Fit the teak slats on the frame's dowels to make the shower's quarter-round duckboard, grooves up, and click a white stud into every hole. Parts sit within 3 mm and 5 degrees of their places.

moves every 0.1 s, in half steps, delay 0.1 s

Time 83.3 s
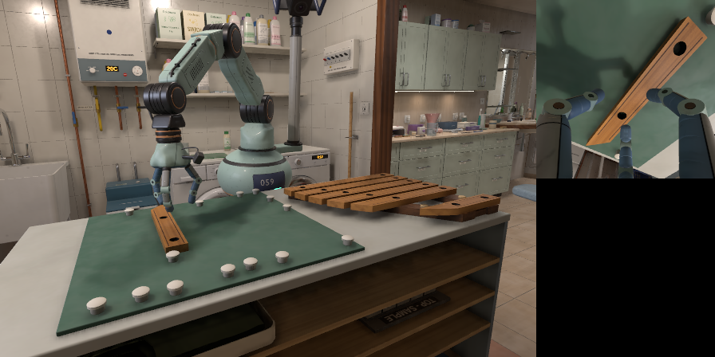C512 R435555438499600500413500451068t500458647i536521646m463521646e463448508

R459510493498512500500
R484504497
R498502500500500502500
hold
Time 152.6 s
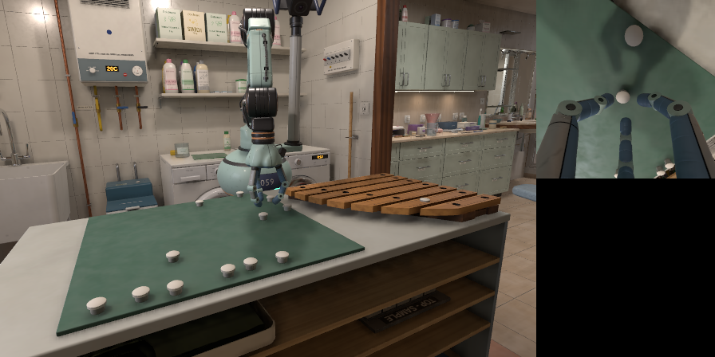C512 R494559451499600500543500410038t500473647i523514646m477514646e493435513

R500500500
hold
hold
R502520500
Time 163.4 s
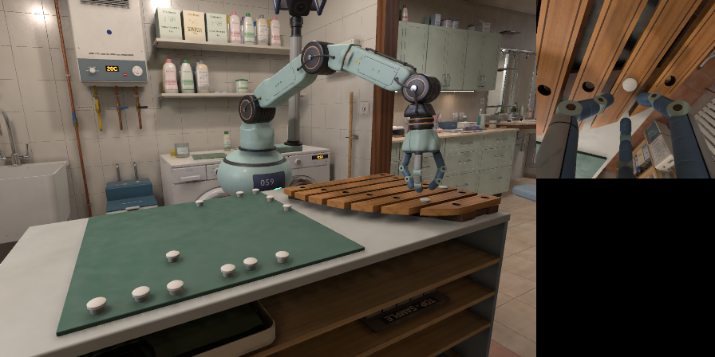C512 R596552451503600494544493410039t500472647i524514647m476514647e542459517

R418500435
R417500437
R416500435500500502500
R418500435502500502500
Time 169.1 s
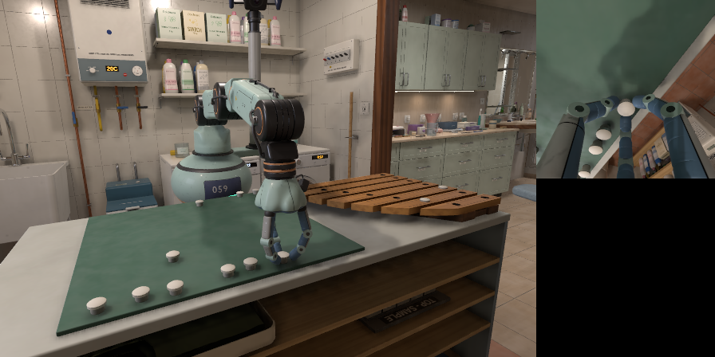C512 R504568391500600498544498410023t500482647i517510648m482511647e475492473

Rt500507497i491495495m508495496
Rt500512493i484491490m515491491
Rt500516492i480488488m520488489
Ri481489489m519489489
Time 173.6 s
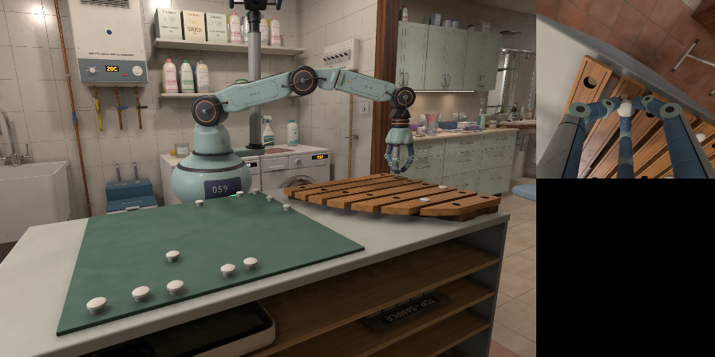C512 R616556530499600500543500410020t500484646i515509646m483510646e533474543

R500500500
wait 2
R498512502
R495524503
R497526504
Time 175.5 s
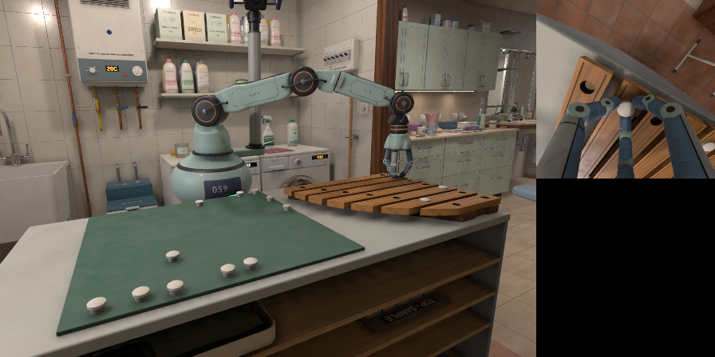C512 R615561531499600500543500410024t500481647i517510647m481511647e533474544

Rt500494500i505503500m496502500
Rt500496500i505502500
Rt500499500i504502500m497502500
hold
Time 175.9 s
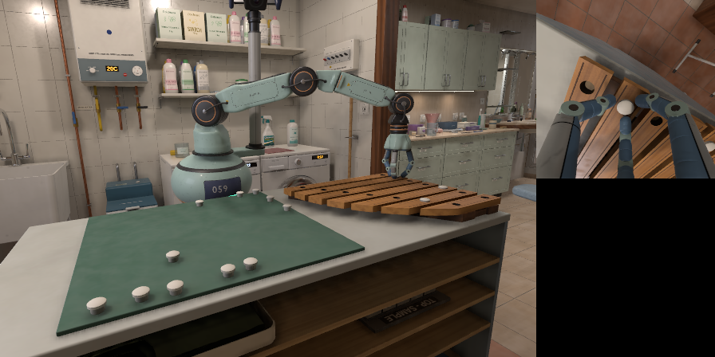C512 R615561531499600500543500410035t500475647i522513646m478513646e533474544

hold
R500492498
R501476496498500500500i501500501m499501501
R506474487492500497500i499499501m502499501
R511488471487500494500i498499500m502499500
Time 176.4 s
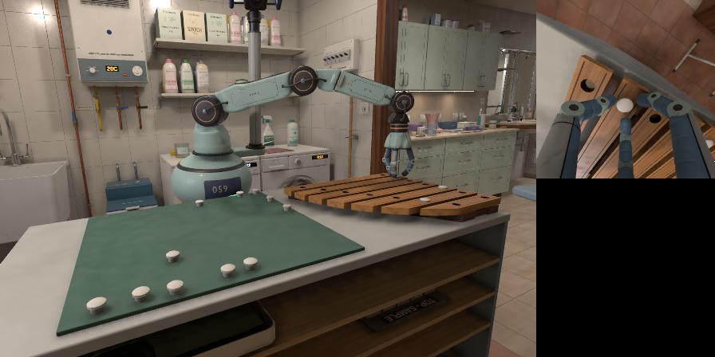C512 R616559530499600499543500410036t500476647i523514646m476514646e533473543

R511506469487500492500
R505522481
R501530494496500499500
R500538498
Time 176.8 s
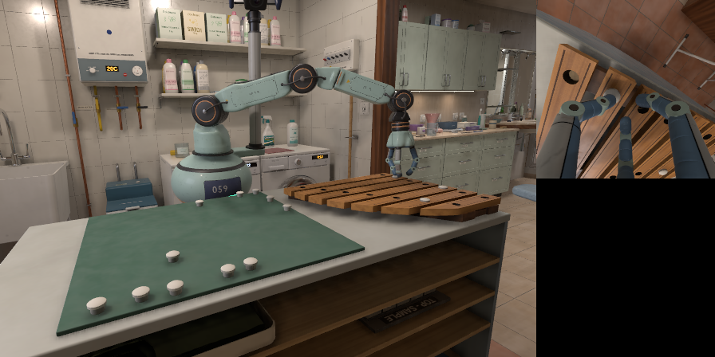C512 R618559525504600492543491410033t500476646i522513647m478513646e532472543

R500542498t500498501
R503540494t500496503
Rt500494504
Rt500493505
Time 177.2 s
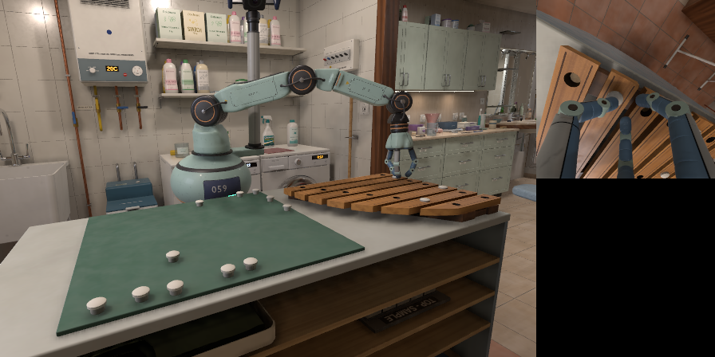C512 R617560526504600493543492410031t500480643i522513647m478513646e533474543

Rt500492506
R504524490t500488506i502501500m498501500
R503502492t500486506
R489486482t500486505
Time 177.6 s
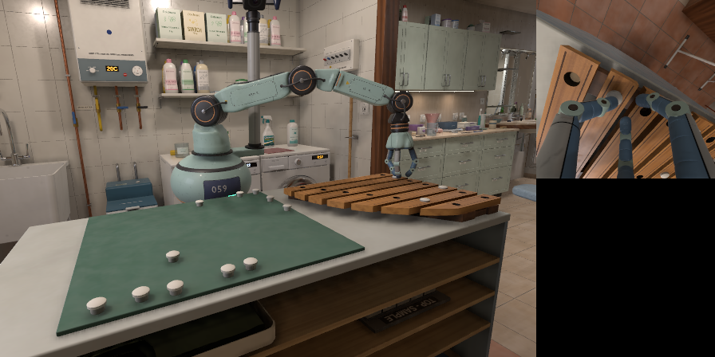C512 R617559526504600493543492410032t500478645i522513646m478513646e533474543

R461474467t500488504
R435472451t500495501
R421482438500500500500t500505498
R416496433t500507497
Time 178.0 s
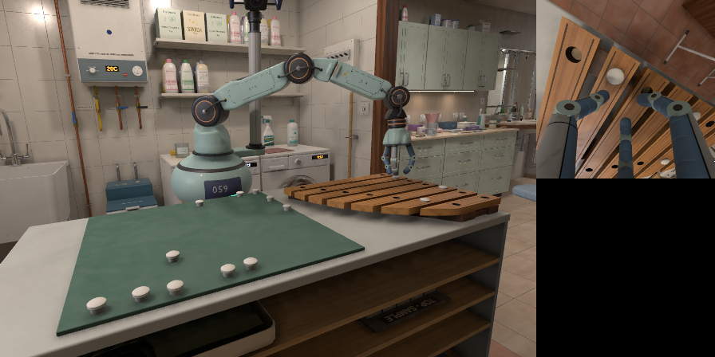C512 R610555519504600491543490410044t500465650i523514647m476514646e528461540

R416502433502500502500t500506498
R414500433t500503499
R414500433
R414500433502500500500
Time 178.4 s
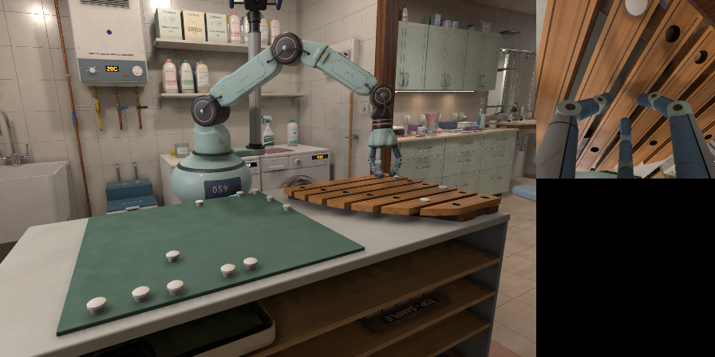C512 R589554502503600492543492410039t500472647i523514647m476514646e515445530

R416500435
R416500433502502502500
R414500433
R416500435
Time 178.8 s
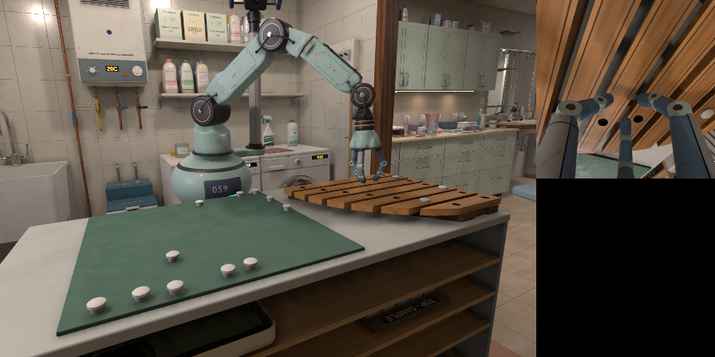C512 R573554490503600494543493410039t500472647i523514647m476514646e508439524

R416500435502500502500
R418500433
R416500433
R416500433500500502500
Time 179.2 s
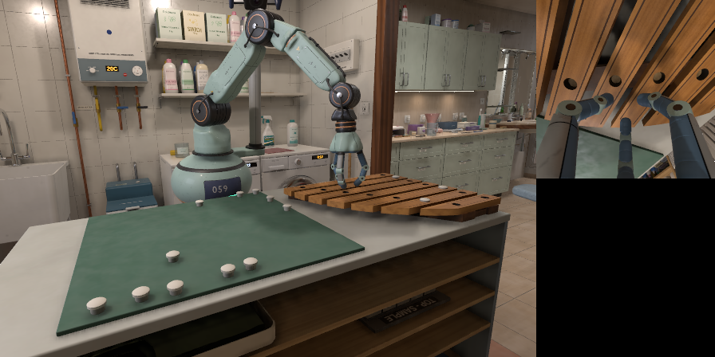C512 R552554474503600495543494410039t500472647i523514647m476514646e496434515

R416500435
R416500435502500502500
R414498433
R416500433
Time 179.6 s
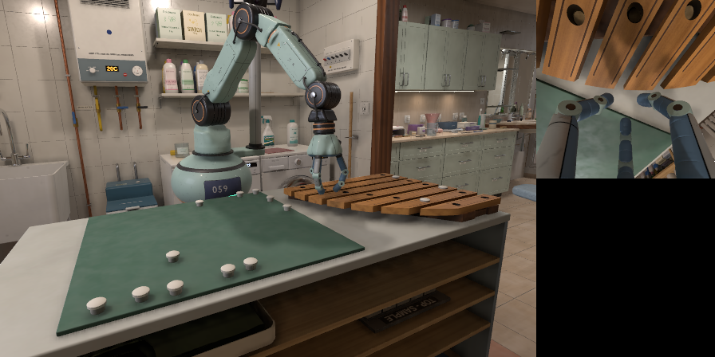C512 R534554459502600496543495410039t500472647i523514647m476514646e487432508

R416500433500500502500
R414500433
R416500435502500502500
R414500435
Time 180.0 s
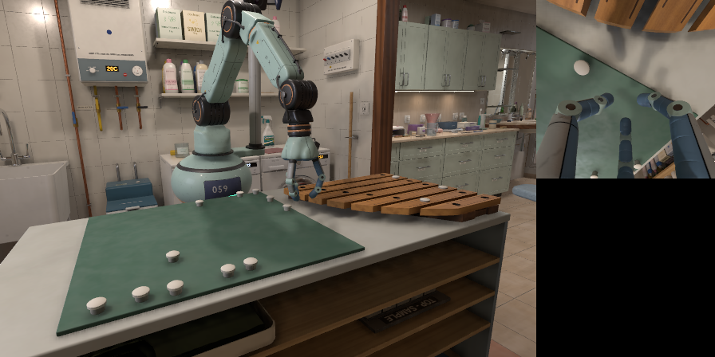C512 R517554447502600496543496410039t500472647i523514647m476514646e480433503

R414500433
R416498433500500502500
R414500433
R416500435502500502500
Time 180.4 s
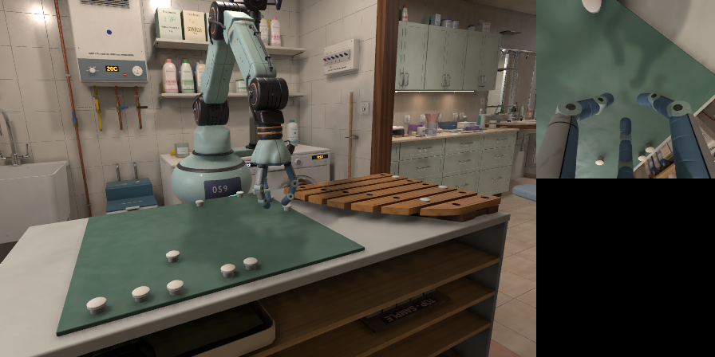C512 R499554432501600498543497410039t500472647i523514647m476514646e471435496

R416498433
R414500433
R416500435500500502500
R414500435
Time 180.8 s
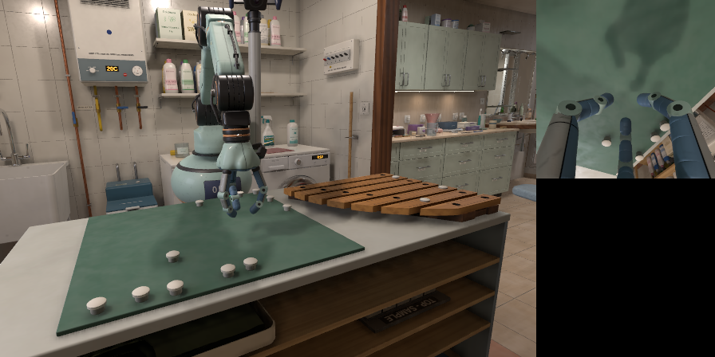C512 R478554416501600499543499410039t500472647i523514647m476514646e461443486

R416500435
R418508435500500502500
R420518436502500502500
R430524446
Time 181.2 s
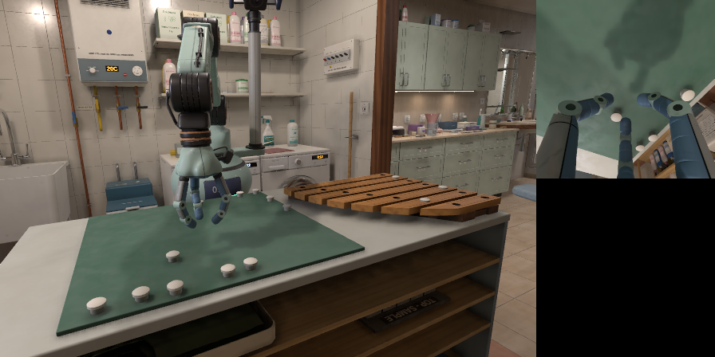C512 R459555402500600500543500410039t500472647i523514647m476514646e452454478

R448524459
R469518477
R486508489
R498500498
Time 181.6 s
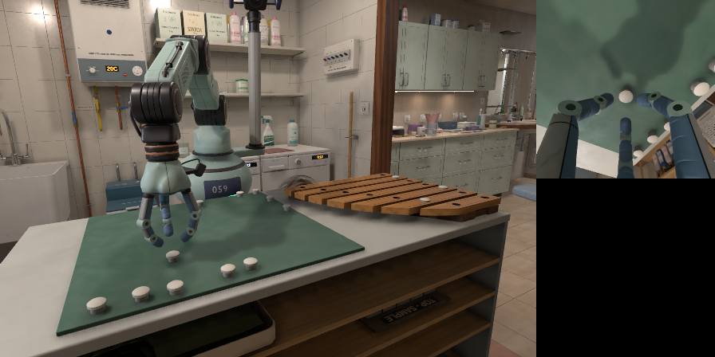C512 R449559394500600500543501410039t500472647i523514647m476514646e448462474

hold
hold
hold
R504520501
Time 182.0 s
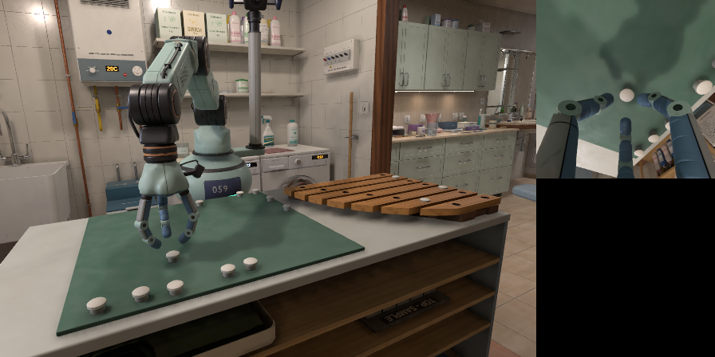C512 R449559394499600500543500410039t500472647i523514647m476514646e448462474

R508540503
R506544503
R502532500
R500518500
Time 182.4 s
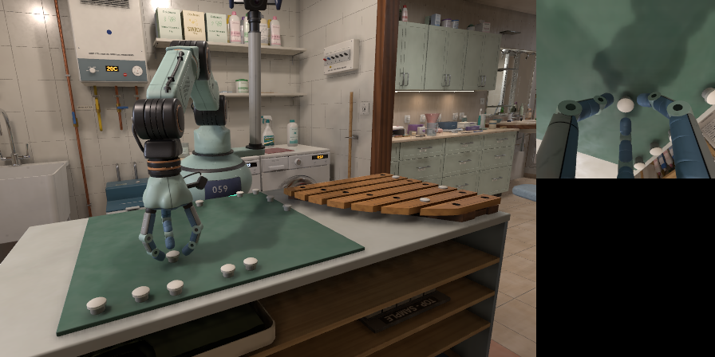C512 R450566395499600500543500410039t500472647i523514647m476514646e448465473

hold
hold
hold
Rt500506500i496497500m504498500
hold
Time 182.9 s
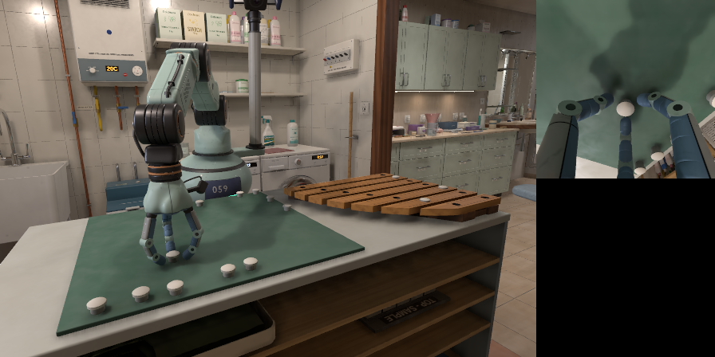C512 R450568395499600500543500410039t500472647i523514647m476514646e448466472

R500498500t500506500i496498500m504498500
Rt500506500i495498500m504497500
Rt500506500i496498500m504497500
Rt500506500i496497500m504497500
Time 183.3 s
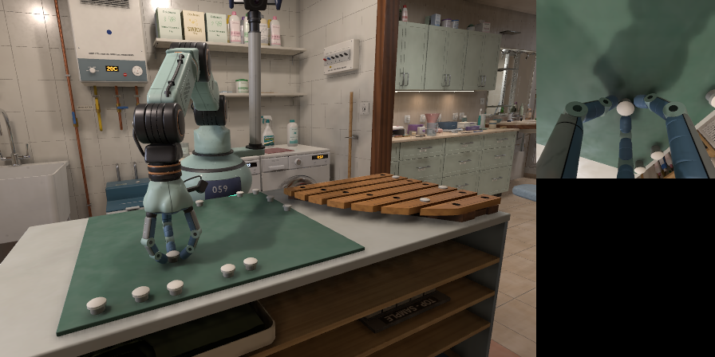C512 R450568395499600500543500410026t500480647i518511647m481511647e448466472

Rt500501500i498499500m502499500
Rt500506497i493496496m507496496
Rt500512494i486492492m514492492
Rt500516491i481489488m519489488
Rt500515492i482489489m518490489
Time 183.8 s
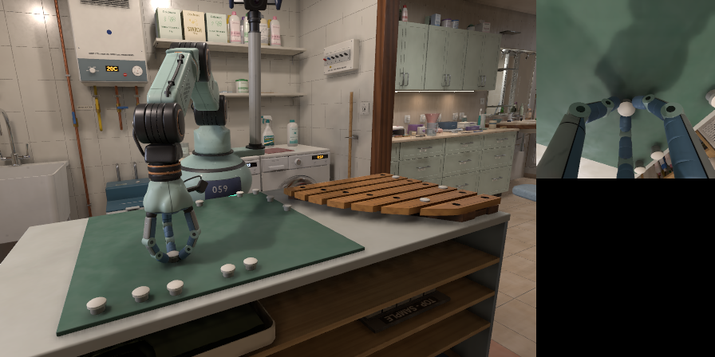C512 R450568395499600500543500410021t500483647i516510646m483510646e448466472

Ri482490490m518490490
Rt500514493m518489490
hold
hold
R502478500
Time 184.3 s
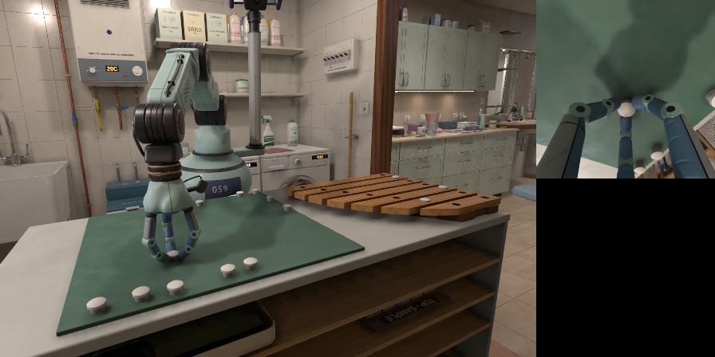C512 R450568395499600500543500410020t500484646i516509646m484510646e448466472

R504454501
R517434509
R535432520
R560448530
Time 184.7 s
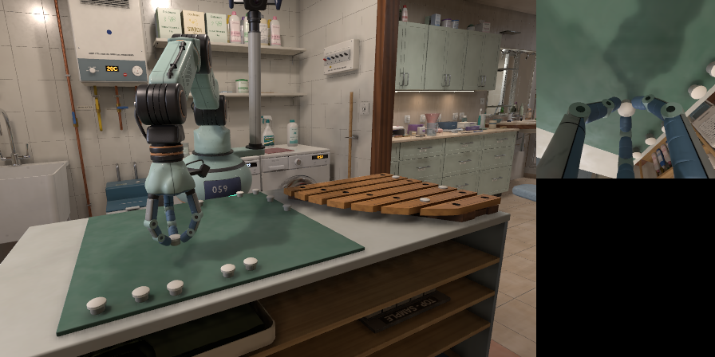C512 R454555396499600500543500410020t500484646i516509646m483510646e450457476

R579472540
R588490545
R593498548
R595500548
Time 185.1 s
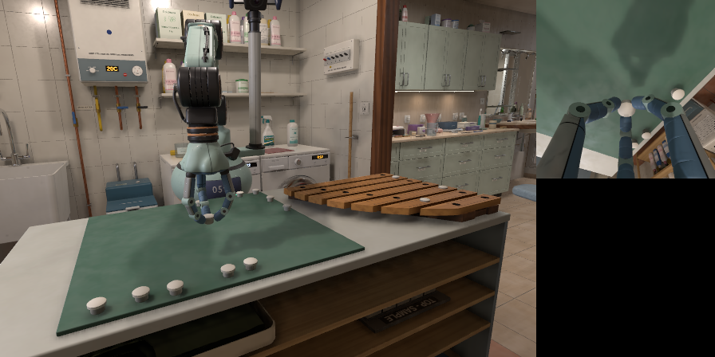C512 R470552404499600500543500410020t500484646i516509646m483510646e457450481

R593500548
R593500548
R592500546
R594500546
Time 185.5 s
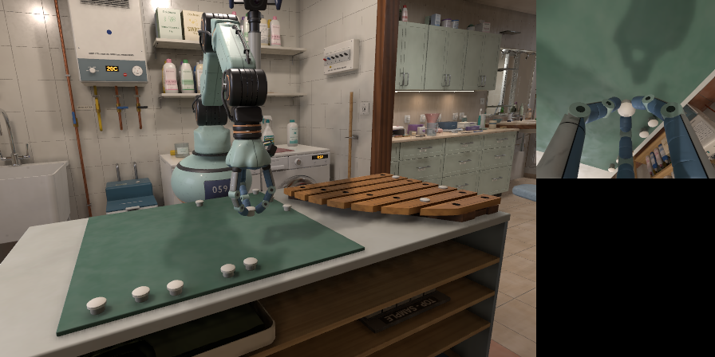C512 R493551416499600499543500410020t500484646i516509646m483510646e469444488

R595502548502500498500
R593502548
R593500548
R593500548
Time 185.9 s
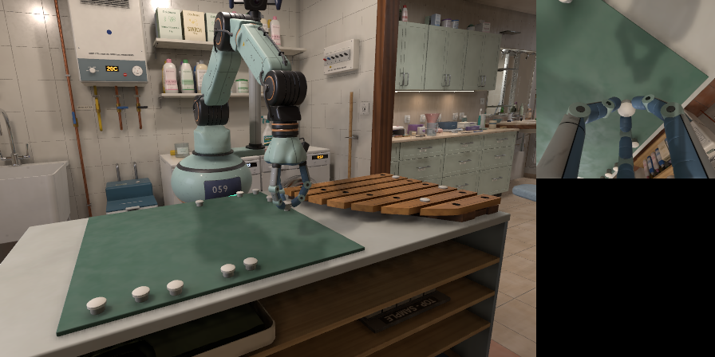C512 R511552425499600500543501410020t500484646i516509646m484510646e477444491

R591500548
R591500548i481491490
R593500548
R593502548
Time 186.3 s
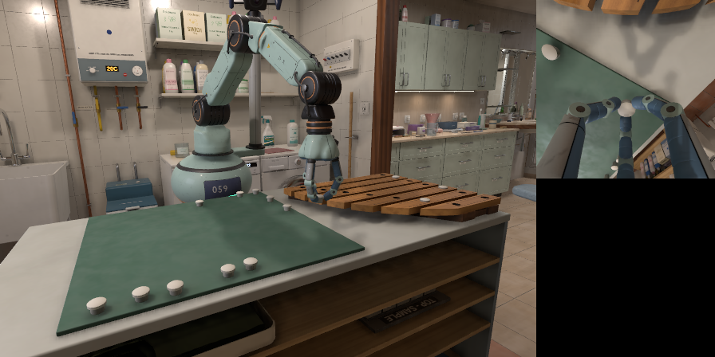C512 R534552437499600500543501410020t500484646i516510646m483510646e489445497

R593502548
R591500548
R593500548
R595500548
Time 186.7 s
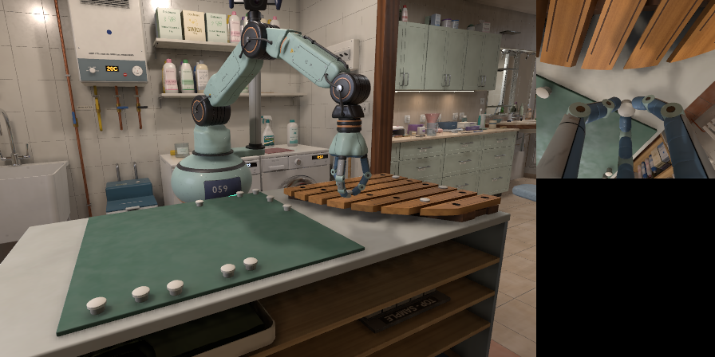C512 R554552448499600500543501410020t500484646i515510646m483510646e499449502

R593502548
R591502548
R591502548
R591508548
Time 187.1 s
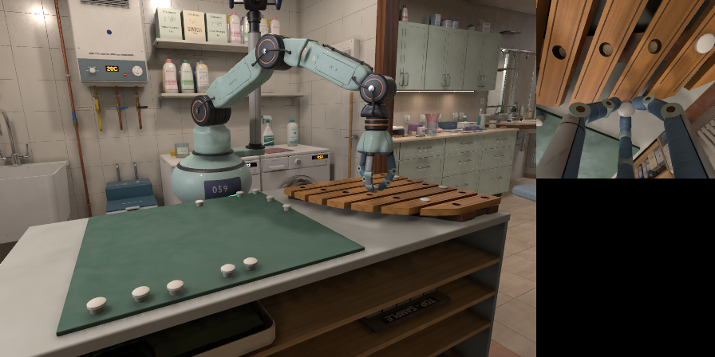C512 R574552458499600500543501410020t500484646i515510646m483510646e510458507

R586514545
R569516536
R549514524
R524510512
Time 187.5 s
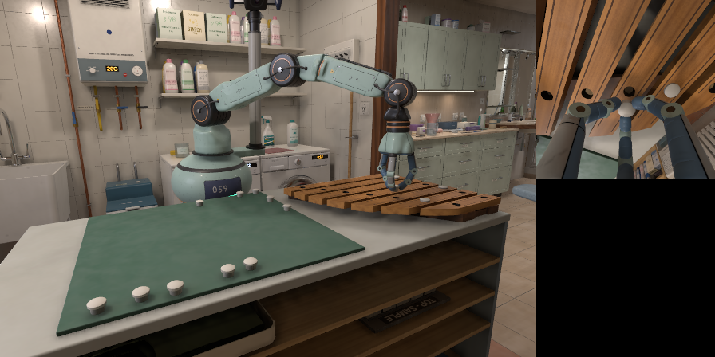C512 R588555465499600500543501410020t500484646i515510646m483510646e517468510

hold
R500498498500500498500
hold
R500500500
